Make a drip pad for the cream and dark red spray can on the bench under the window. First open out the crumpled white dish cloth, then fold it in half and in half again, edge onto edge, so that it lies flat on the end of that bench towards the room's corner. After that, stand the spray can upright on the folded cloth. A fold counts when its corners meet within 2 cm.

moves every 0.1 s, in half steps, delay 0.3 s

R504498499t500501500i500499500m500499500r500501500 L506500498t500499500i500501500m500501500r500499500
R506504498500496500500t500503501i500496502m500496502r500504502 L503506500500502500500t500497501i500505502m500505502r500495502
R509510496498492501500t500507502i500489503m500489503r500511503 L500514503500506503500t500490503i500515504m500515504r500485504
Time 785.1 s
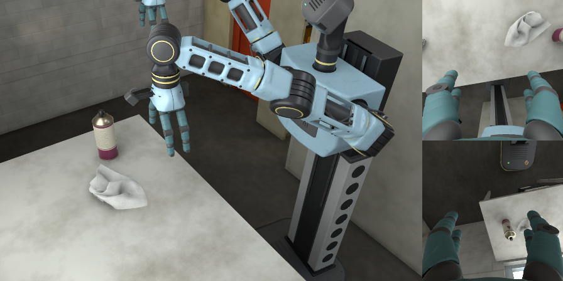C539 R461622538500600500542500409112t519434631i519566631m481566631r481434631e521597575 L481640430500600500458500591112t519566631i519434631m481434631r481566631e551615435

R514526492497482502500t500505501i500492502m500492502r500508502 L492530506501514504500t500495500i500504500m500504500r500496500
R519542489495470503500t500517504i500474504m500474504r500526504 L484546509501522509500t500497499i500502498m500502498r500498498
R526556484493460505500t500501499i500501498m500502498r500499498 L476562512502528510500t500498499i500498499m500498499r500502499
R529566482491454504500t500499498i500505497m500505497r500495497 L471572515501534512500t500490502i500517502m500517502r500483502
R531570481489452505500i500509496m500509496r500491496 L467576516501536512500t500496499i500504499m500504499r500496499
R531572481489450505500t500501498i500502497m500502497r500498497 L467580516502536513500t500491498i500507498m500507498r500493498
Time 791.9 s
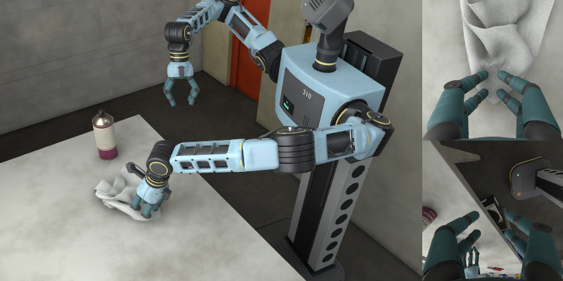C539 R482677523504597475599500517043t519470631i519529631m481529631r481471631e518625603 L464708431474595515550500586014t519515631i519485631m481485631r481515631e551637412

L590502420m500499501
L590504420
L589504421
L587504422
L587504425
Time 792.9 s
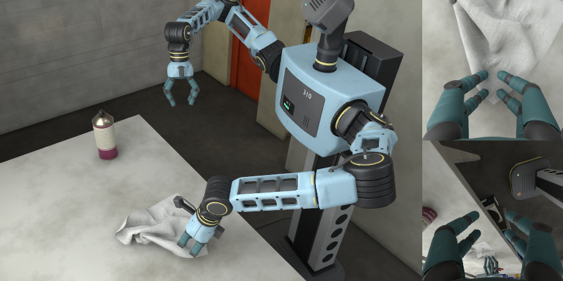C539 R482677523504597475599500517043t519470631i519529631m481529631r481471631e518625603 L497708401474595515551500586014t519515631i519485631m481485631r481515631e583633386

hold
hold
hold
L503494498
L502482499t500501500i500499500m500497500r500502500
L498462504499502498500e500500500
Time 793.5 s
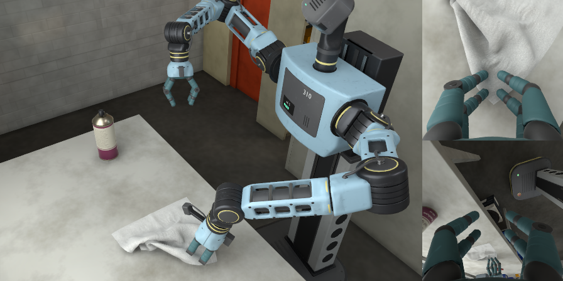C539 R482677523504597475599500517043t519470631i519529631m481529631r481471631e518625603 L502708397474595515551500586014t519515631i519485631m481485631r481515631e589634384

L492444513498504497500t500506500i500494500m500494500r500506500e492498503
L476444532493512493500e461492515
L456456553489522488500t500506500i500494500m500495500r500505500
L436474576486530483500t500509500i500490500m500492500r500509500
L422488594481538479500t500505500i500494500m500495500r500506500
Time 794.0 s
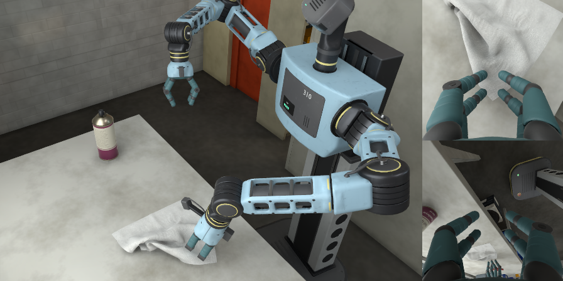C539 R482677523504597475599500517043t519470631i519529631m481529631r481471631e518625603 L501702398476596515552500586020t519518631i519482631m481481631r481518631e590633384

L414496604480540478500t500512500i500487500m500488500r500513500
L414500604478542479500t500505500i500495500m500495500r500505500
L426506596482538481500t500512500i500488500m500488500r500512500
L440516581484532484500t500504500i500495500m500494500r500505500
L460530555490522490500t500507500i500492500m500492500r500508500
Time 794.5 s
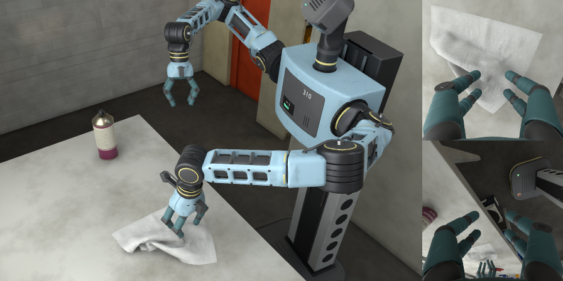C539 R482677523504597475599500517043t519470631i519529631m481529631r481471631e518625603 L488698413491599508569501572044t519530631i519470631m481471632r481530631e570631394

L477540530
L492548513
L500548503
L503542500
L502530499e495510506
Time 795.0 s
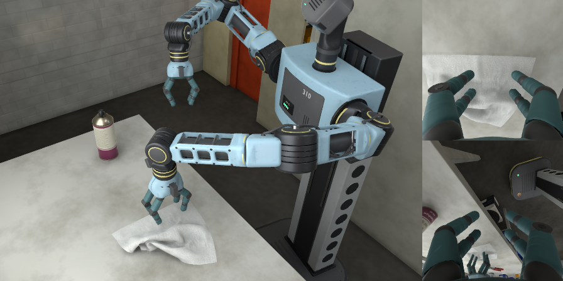C539 R482677524504597475599500517043t519470631i519529631m481529631r481471631e518625603 L477703426501600500581499559062t519539631i519461631m481461632r481539631e552635411

L503518498
L503508498
L504504499500500500500
L503504498
Lm500499500
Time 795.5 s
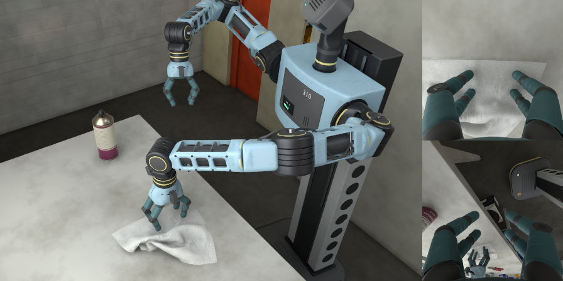C539 R482677523504597475599500517043t519470631i519529631m481529631r481471631e518625604 L477709426501600500581500559063t519540631i519460631m481461631r481540631e551638412

hold
L504504502500498500500m500499499
L503504508500492500500
L503502518500482500500
L503502532502470499500
L504502544500460500500
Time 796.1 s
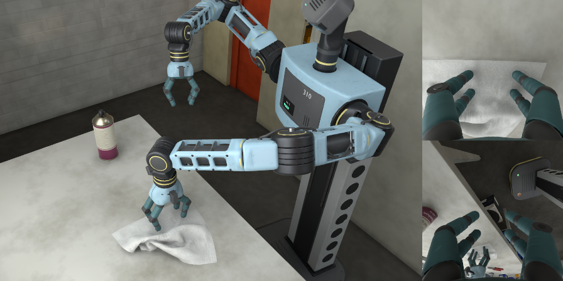C539 R482677523504597475599500517043t519470631i519529631m481529631r481471631e518625603 L477709426500600499581500559064t519540631i519460631m481460631r481540631e551638412

L505502553500452500500m500501501
L505502555500450500500i500501500
L504502558500448500500
L502502559501448502500
L502504559501446502500
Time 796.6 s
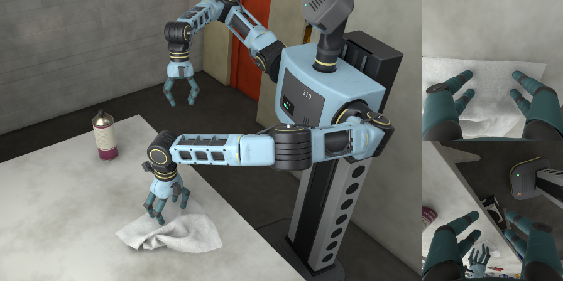C539 R482677523504597475599500517043t519470631i519529631m481529631r481471631e518625603 L477709433500600499566500576065t519540631i519459631m481460631r481540631e550637414

L503502557501446502500
L503502554500446500500r500501500
L502502552500446500500i500501500
L502502548501446502500
L501502543501448502500m500501499
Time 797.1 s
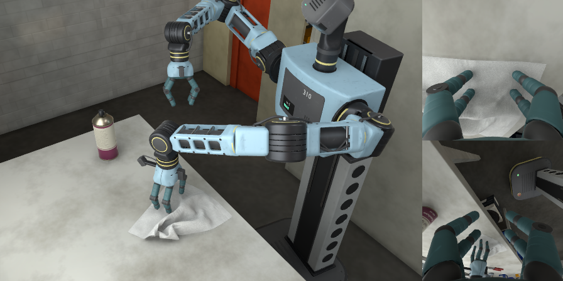C539 R482677523504597475599500517043t519470631i519529631m481529631r481471631e518625603 L477709444500600500535500594065t519540631i519459631m481460631r481540631e548636419

L500502539501448502500r500502499
L501502536500448500500i500501500
L501502536500446500500
L501502536502446499500r500500501
L501502536502446499500m500499501r500499501
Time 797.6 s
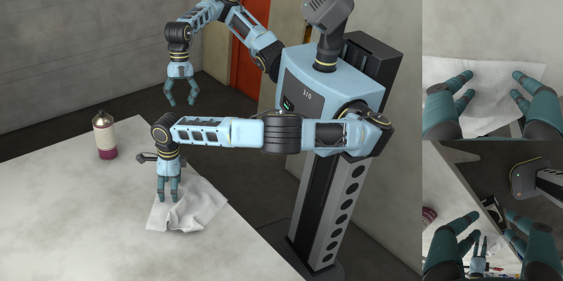C539 R482677523504597475599500517043t519470631i519529631m481529631r481471631e518625603 L477709453500600500501500600064t519540631i519460631m481460631r481540631e546635424

L501502536500446500500
L501502536500446500500i500502500
L501502536500446500500
L499502533500448500500m500501500
L499502530500448500500t500501501
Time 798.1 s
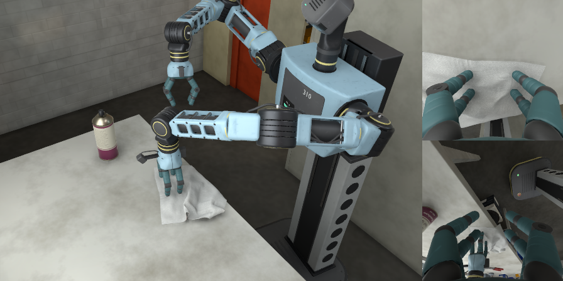C539 R482677523504597475599500517043t519470631i519529631m481529631r481471631e518625603 L476709460500600500465500594064t519540631i519460631m481459631r481540631e544635429

L497502527501448502500
L497502524501446502500
L495504521500446500500t500501500i500499500m500501500
L495502521500446500500
L495502521500446500500
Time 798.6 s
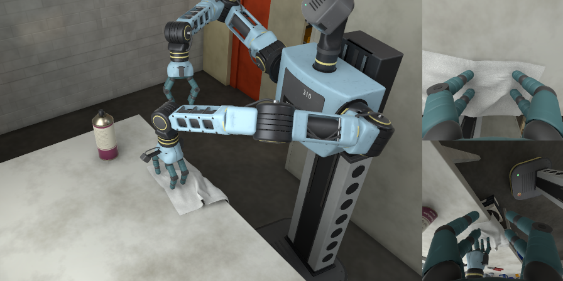C539 R482677523504597475599500517043t519470631i519529631m481529631r481471631e518625603 L476709466500600500438500578063t519540631i519461631m481459631r481540631e543635434

L495502521500446500500
L495502521500446500500m500502500
L495502521500448500500
L495502521500450500500
L495504518500456500500m500501500
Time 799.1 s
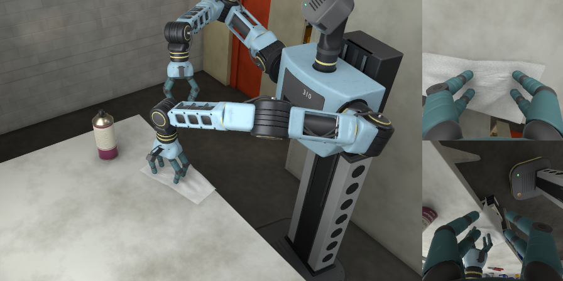C539 R482677523504597475599500517043t519470631i519529631m481529631r481471631e518625603 L474709471500600500412500548064t518540631i519460631m481460631r481540631e542635439

L498502514500464500500
L499502508500476500500t500500499
hold
hold
hold
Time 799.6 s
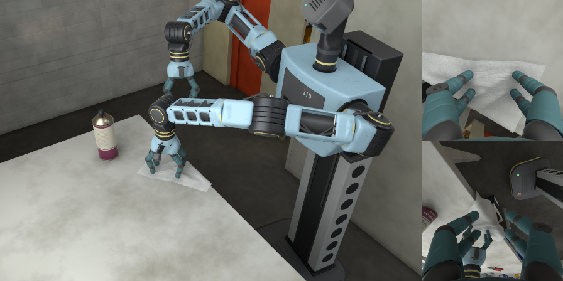C539 R482677523504597475599500517043t519470631i519529631m481529631r481471631e518625603 L473709475500600500402500520064t518540631i519460631m481461631r481540631e541637443

Li500499501
Lt500500501m500500501
hold
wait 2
Lm500499500
L500502493501498502500
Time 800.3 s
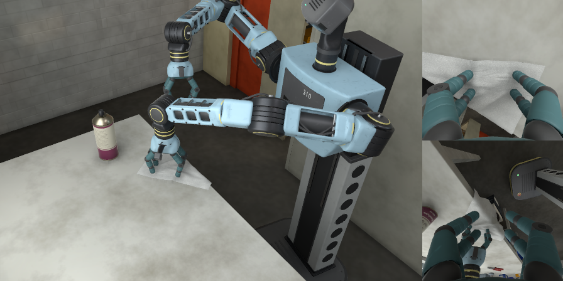C539 R482677523504597475599500517043t519470631i519529631m481529631r481471631e518625603 L472709475500600500401500517064t518540631i519460631m481460631r481540631e541638445

L497502485501496502500
L487502468501492502500i500500499
L475502447500488500500t500499499m500500499
L466502431500484500500
L465502419500480500500
L475502412500474500500
L491502406500468500500t500501500
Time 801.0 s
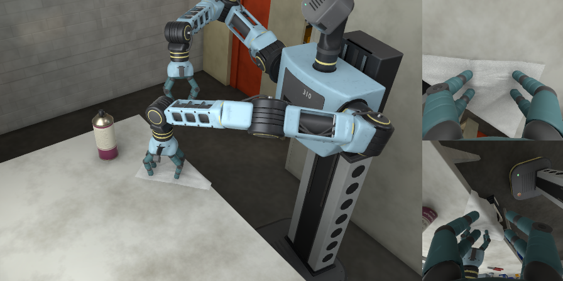C539 R482677524504597475599500517043t519470631i519529631m481529631r481471631e518625603 L471709473500600500401500514065t518540631i519459631m481459631r481540631e541639444

L506502403500464500500
L514502402500460500500m500500501
L522502402500458500500t500500501i500500501
L527502403500456500500
L530502403500456500500
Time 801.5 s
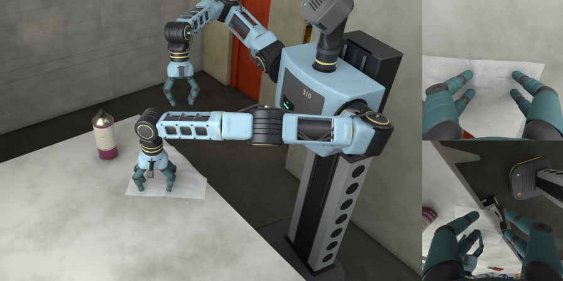C539 R482677524504597475599500517043t519470631i519529631m481529631r481471631e518625603 L466710456500600501400500496064t518540630i519460631m481460631r481540631e540643440

L536502404499456498500
L537502406500456500500i500501500
L537502410500458500500
L534502423500464500500
L528502439500472500500m500501500
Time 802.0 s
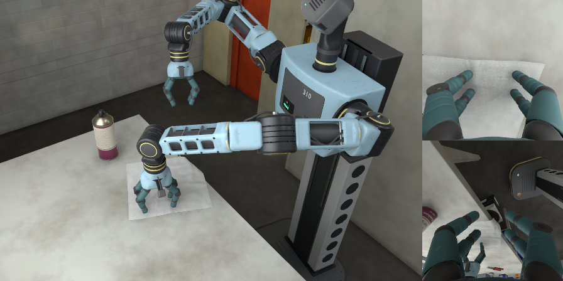C539 R482677524504597475599500517043t519470631i519529631m481529631r481471631e518625603 L470709437500600501405500468065t518540631i519459631m481460631r481540631e544638426

L520502459499482498500
Lt500500499
L508502490500494500500m500501499
hold
hold
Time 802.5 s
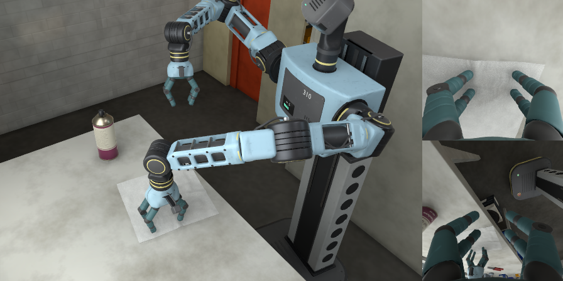C539 R482677523504597475599500517043t519470631i519529631m481529631r481471631e518625603 L475709423500600500415500448064t518540631i519460631m481460631r481540631e549634416

L503502498500500500500
Lt500500501m500499501
hold
Lr500499500
R501498502500502500500
R496496505497506500500
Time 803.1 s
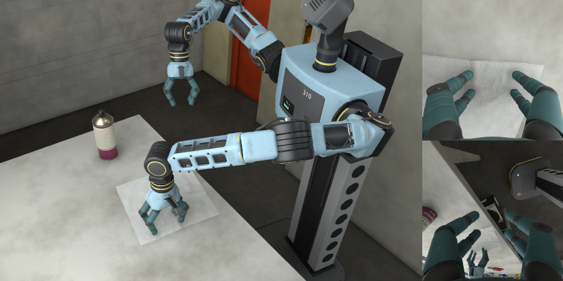C539 R482677523504597475599500517043t519470631i519529631m481529631r481471631e518625603 L476709422500600500416500446064t518540631i519460631m481460631r481540631e550634416

R489494512494510499500e508508511
R483492521490516500500e515512519 Lt500501500
R478492528486522498500e521520527
R474492533481526497500e523532530
R471494535477530494500e526542533
R470494533473532492500e526552533
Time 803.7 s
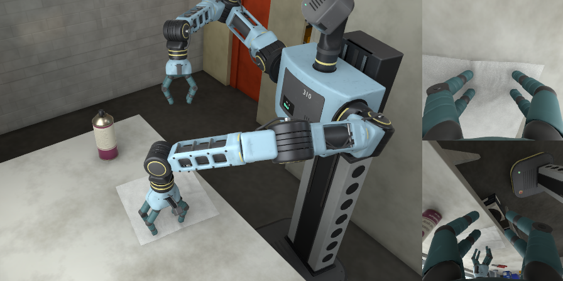C539 R480677525504596472599500512043t519470631i519529631m481529631r481471631e519627605 L476709422500600500416500446064t518540631i519460631m481460631r481540631e550634416

R471498525469532490500e522562531 Lm500500499
R475502513464530486500e516572526 Lr500501500
R477506494461526483500e505580518 Lr500501500
R482510474460520481500e493588505 Lr500500499
R486510449459512480500e473602490 Lm500500501r500500499
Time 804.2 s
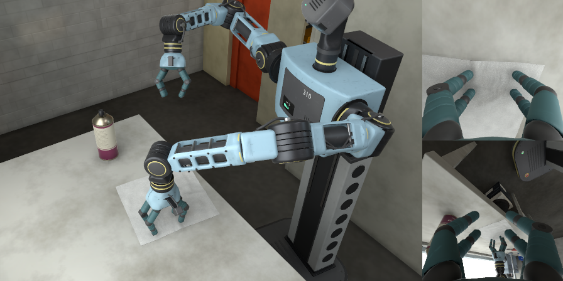C539 R473675532500589454599495491043t519470631i519529631m481529631r481471631e524636612 L476709422500600500416500446064t518540631i519460631m481460631r481540631e550634416

R493508424461504479500e462592478 Li500499501r500499500
R502502398465494481500e443580457 Lt501500499
R512498374470486482500e430562442
R525496358479476488500e417546424 Li500499500
R535500351490466492500e410524409 Lt500500501
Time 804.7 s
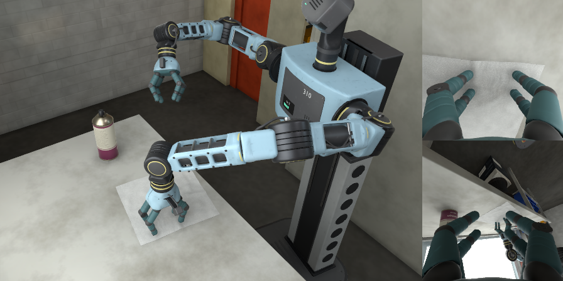C539 R470677524505573431596478484043t519470631i519529631m481529631r481471631e523653613 L476709422500600500416500446064t518540631i519460631m481460631r481540631e550634416

R545510351503456500500e407502394 Lt499500501r500501500
R551522360517448510500e407480382 Lm500500499
R551532374529444521500e414456374
R545538397539444529500e427432375
R531538422547448536500e443412381 Le500506500
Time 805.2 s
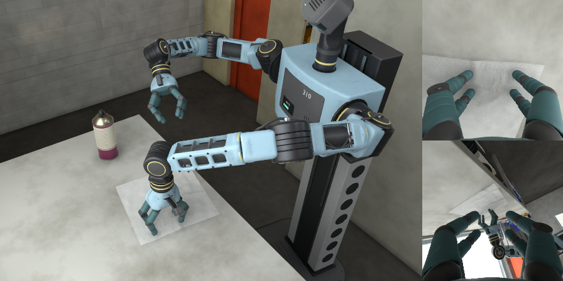C539 R475677497525565428595470505043t519470631i519529631m481529631r481470631e507662598 L476709422500600500416500446064t519540631i519460631m481460631r481540631e550634416

R515534448551454542500e462398390
R497528471554462545500e478396398 Lm500500501
R480518489552468547500e492396408
R467506506548476544500e504402422 Li500500499
R460496516543482541500e510414434
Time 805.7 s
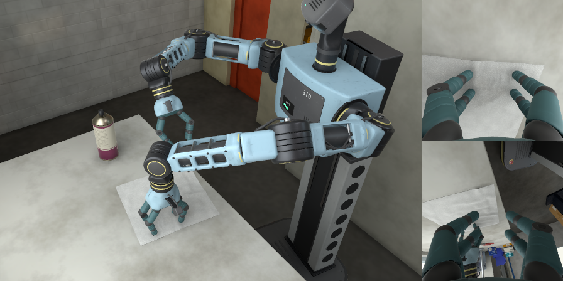C539 R482684480532584456593481531043t519470631i519530631m481529631r481470631e493650575 L476709422500600500416500446065t518540631i519459631m481460630r481540631e550634416

R459488519538488537500e515426445
R462484519531492530500e516438457
R470486516523496523500e513456466
R481488511515498514500e510472479
Li500500501
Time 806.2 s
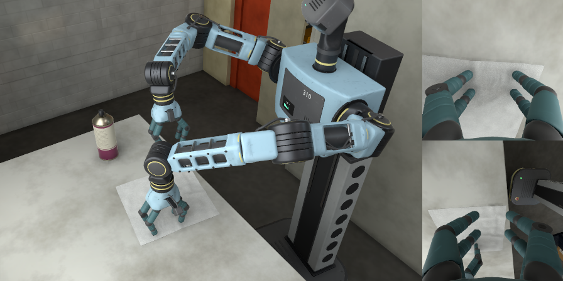C539 R475686481508599492590496544043t519470631i519530631m481530631r481470631e493631560 L476709422500600500416500446064t518540631i519460630m481460631r481540631e550634416

Lt500500499m500500499
R501498502501500502500
R503500500
hold
Lt500500501i500501500m500500501
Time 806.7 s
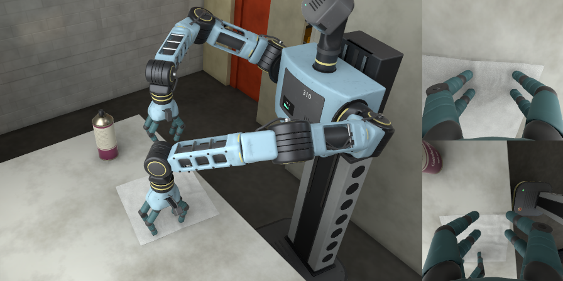C539 R471685483500600500589500545043t519470631i519530631m481530631r481470631e495625556 L476709422500600500416500446065t518540631i519459631m481460631r481540631e550634416

hold
R500502497 L504500499
R499508488 L504490499
R495520472 L504478499t500498500i500503500m500503500r500497500
R489540449 L511462502500502500500t500490499i500515499m500515498r500484499e509490489
R483556427 L521454505500506500500t500480497i500530494m500530494r500470494e517486479
R480570409 L537460511500512500500t500499500i500501500m500501500r500499500
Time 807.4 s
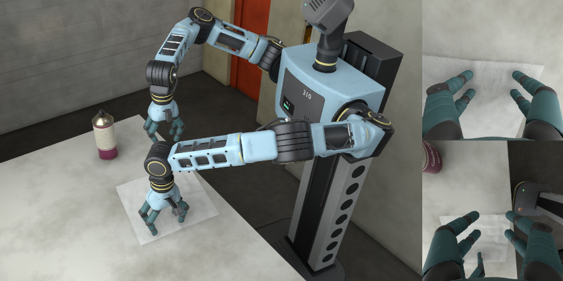C539 R471685483500600500589500545043t519470631i519530631m481530631r481470631e495625556 L476709422500600500416500446064t518540631i519460631m481460631r481540631e550634415

R480572404 L546474514500516500500t500499501i500497501m500497501r500503501
R483562419 L546486514500516500500i500491502
R489546442 L536494514500512500500t500499500
R494526467 L524498510
hold
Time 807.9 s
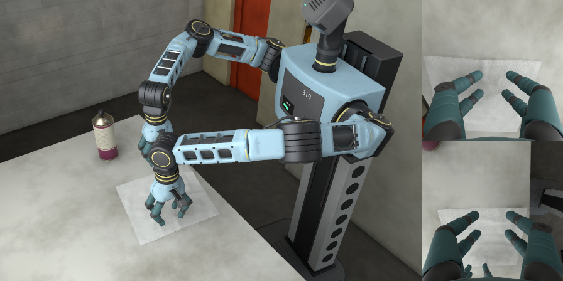C539 R467696469501600501589499545043t519470631i519530631m481530631r481470631e495632540 L480703423500600500414500450042t518531631i519473630m481473630r481527630e554629411

hold
hold
R501500502 L501498502
hold
R501506502 L501504502
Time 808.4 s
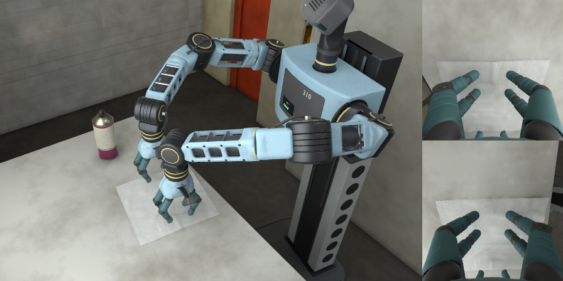C539 R466702462500600500589500545043t519470631i519530631m481530631r481470631e496636532 L484702425500600500411500454044t518530631i519470631m481470631r481530631e557627408

R500514503 L500514500
R498526501498498501500 L498524501
R497536502 L497532500500502500500
R498536501 L498532501
R500530503 L498528501
R501522502 L501520502500500500500
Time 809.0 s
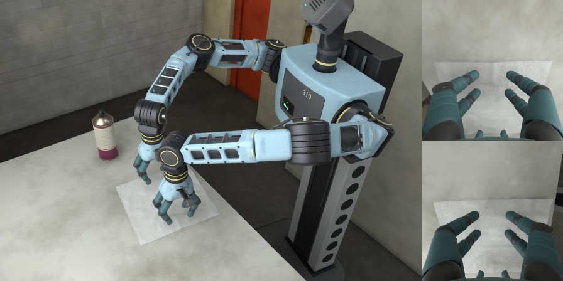C539 R465704462500600500589500545043t519470631i519530631m481530631r481470631e496637532 L484704425500600500411500454044t518530631i519470631m481470631r481530631e557628408

L503514500
R503508500 L503508500
hold
hold
Rt500501500i500499500m500499500r500501500 Lt500498500i500501500m500501500r500498500
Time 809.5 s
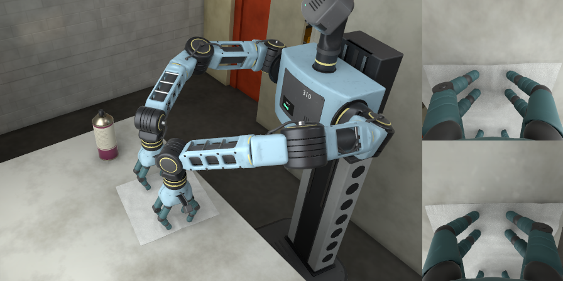C539 R465709462500600500589500546043t519470631i519530631m481530631r481470631e495640531 L484709425500600500411500455044t518530631i519470631m481470631r481530631e555631409

Rt500504499i500494499m500494499r500506499 Lt500497499i500505499m500505499r500494499
Rt500508498i500488498m500488498r500512498 Lt500492499i500512498m500512498r500488498
Rt500511497i500485496m500484496r500515496 Lt500489498i500517496m500517496r500483496
Rt500507499i500490498m500490498r500510498 Li500513497m500513497r500487497
Ri500496500m500496500r500504500 Li500507499m500507499r500493499
Rt500501501i500500501m500501501r500500501 Lt500498501i500501501m500501501r500499501
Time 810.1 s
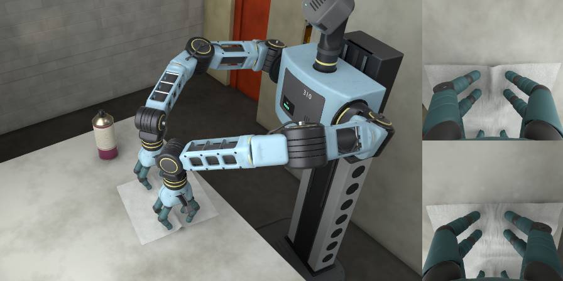C539 R465709462500600500589501546035t519474630i519525630m481525630r481475630e495640531 L484709425500600500411500455037t518527630i519474630m481474630r481525630e555631409

Ri500502502m500502502r500498502 Lt500500501i500498502m500498502r500502502
R502500503t500500501r500498501 Lt500500501
Rt500499501i500503501m500503501r500497501 Lt500501501i500497501m500497501r500503501
Rt500496501i500506501m500506501r500495501 Lt500504501i500494501m500494501r500506501
Rt500494501i500508501m500508501r500493501 Lt500507501i500491501m500491501r500509501
Rt500494501i500508501m500508501r500493501 Lt500507501i500492501m500492501r500508501
Rt500495501i500507501m500507501r500494501 Lt500506501r500506501
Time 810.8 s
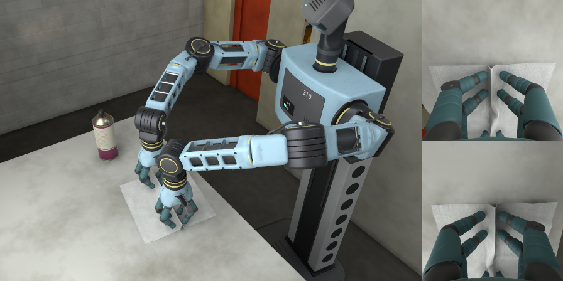C539 R465709462500600499589501546020t519481630i519517630m481517630r481482630e495640531 L484710425500600500411500455018t518518630i519484629m481484630r481516630e555631409

Rt500498501i500504501m500504501 Lt500503501i500498501m500498501r500502501
hold
Rt500503499i500495499m500495499r500506499 Lt500499500i500502500m500502500r500497500
Rt500508498i500488497m500488497r500513497 Lt500494499i500509498m500509498r500491498
Rt500511497i500483495m500483495r500518495 Lt500490497i500515495m500515495r500485495
Rt500510498i500485496m500485496 Lt500489497i500515495m500516495r500485495
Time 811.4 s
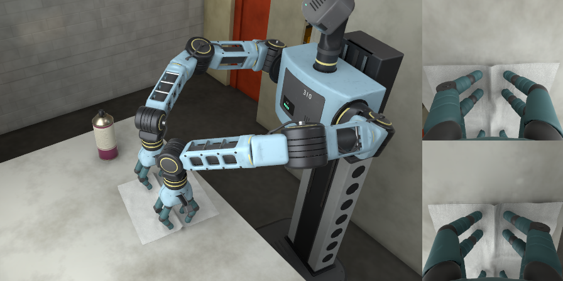C539 R465709462500600499589501546034t519475631i519525631m481525631r481475631e495640531 L484709425500600500411500455033t518525631i519476631m481476631r481524631e555631409

Rr500510497 Lt500492498i500510497m500510497
Rt500506499i500493498m500493498r500507498 Lt500494499i500508498m500508498r500492498
Rt500505499i500495499m500494499r500506499 Lt500495499i500506499m500506499r500494499
Rt500505499i500495499m500493498r500507498 Lt500495499i500505499m500506498r500494498
Lt500496499i500505499m500507498r500493498
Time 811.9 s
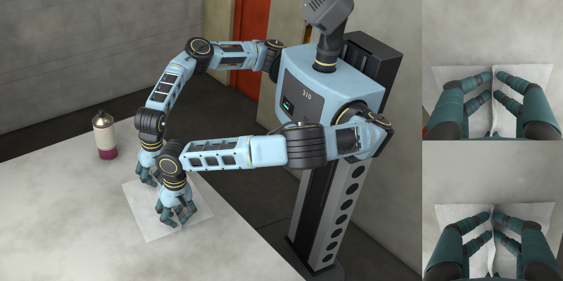C539 R465710462500600500589500546005t519487628i519508626m481509626r481492627e495640531 L483710425500600500411500455007t518514628i519490627m481491627r481509627e555631409

Rt500504499i500495499m500492497r500508497 Lt500496499m500508497r500492497
Rt500505499i500494499 Lt500496499
Ri500494498m500491497r500509497 Lt500495499i500506498m500509497r500491497
hold
Rt500506498i500493497m500490496r500510496
Rm500490496 Lt500494498i500507497m500510496r500490496
R502502503 L501500502
Rt500507498i500492497 L500500503
Lt500494498i500508497r500489496
Rm500489496 Lm500511495
Rt500507497r500511495 Lr500489495
Lt500493498
Ri500491496m500489495r500512495 Lm500512495
R501500502500500500500 L501496502t500493497i500509496r500489495
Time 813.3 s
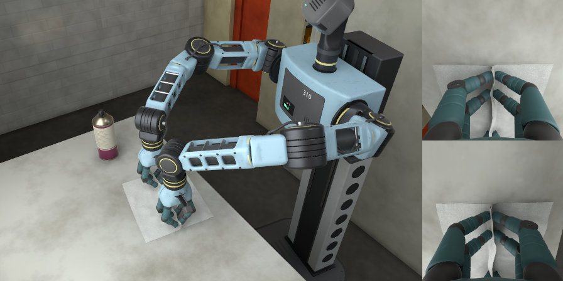C539 R465710462500600500589501546000t519491629i519506628m481508629r481492629e495640532 L483710425500600500411500455000t518509629i519494628m481492629r481508629e555631409

R501490502500500503500 L501488502498500501500t500493497r500488495
R498474501498502504500 L500472500498500504500i500510496
R494446499496502508500 L496444498494500509500m500513495
R489420495494502512500 L491420494495500513500
R483400490493500515500 L483398490491498516500t500492497m500513494
R474386487491500516500 L475386486491498516500
R466380482491500516500 L467380481491500516500r500487494
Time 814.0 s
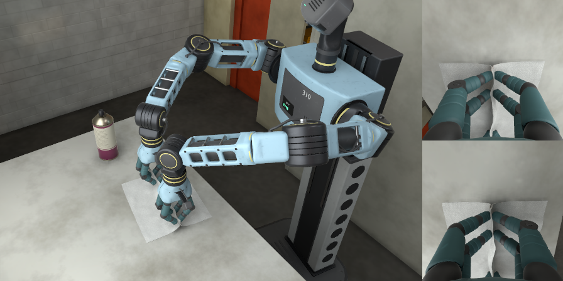C539 R464705462497600498589503545000t519491629i519506628m481508629r481492629e495638532 L482705425498600498411497455000t519509630i519494628m481492630r481508630e556629409

R463380482491500516500 L465380481491500516500m500513494
R467394484491500519500 L467394484491500519500
R478420489490500521500 L479420490489500520500
R497466500488500525500 L499468498487500524500i500511496e527466496
R520514511488500525500 L521512510487500526500e538468481
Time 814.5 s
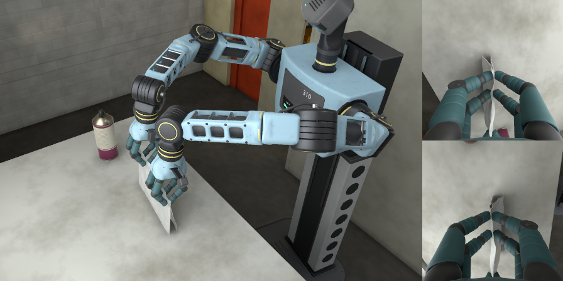C539 R458683458487599493588515545000t519491629i519506628m481508629r481492629e497630532 L476683421487599493412485455000t519509630i519494628m481492630r481508630e559621410

R540552523487500524500e490480566 L541552520487500524500e542484463
R557572529489500520500e490486563 L557570529491500519500t500491496e539496461
R567580533492500513500 L566580535495500513500r500486494e531510461
R571580536 L570580537e524518464
R572580537 L571578538499500506500e518518470
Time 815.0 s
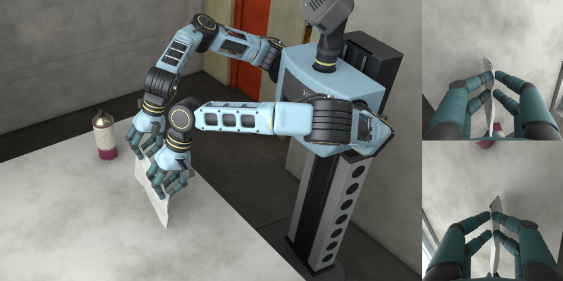C539 R458681459471595486584532543000t519491629i519506628m481508629r481492629e498624538 L477680422472595485416468457000t519510630i519494629m481492630r481508630e565614409

R572576537500500500500 L571576538i500511495m500514494e512518475
R572572537 L572572537e509524474
R574566539 L574566536e506526477
R572558537 L574560536r500486493
R567550533 L567550533m500514493
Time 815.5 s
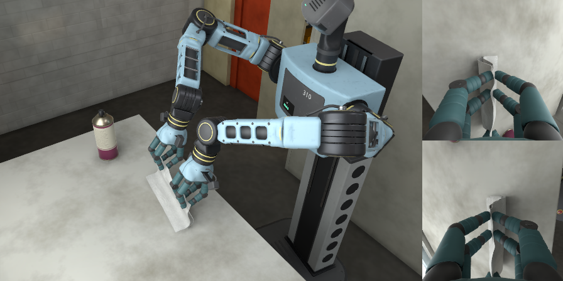C539 R472696465466593483583538542000t519491629i519506628m481508629r481492629e497623547 L490696428466592483418462458000t519509630i519494629m481492630r481508630e570616402

R554538528 L554540528
R538528520 L538526520
R522514511 L522514511
L512506506
hold
